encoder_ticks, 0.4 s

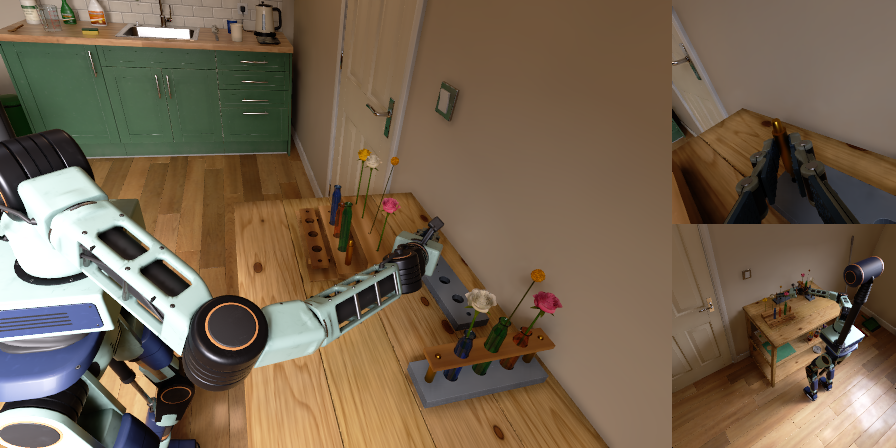R joints 49 108 85 79 133 -21 -64, 755 129 939, 60 74 -31, 78 -63 0, 15. Torso joints 430. Base. Camera 319 -539 1491, 22 78 -58, 97 -21 9
2606,3279,3010,2950,3557,1812,1322,15,430,0,0,2048

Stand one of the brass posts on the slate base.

2604,3298,3014,2940,3552,1808,1308,9,430,0,0,2048
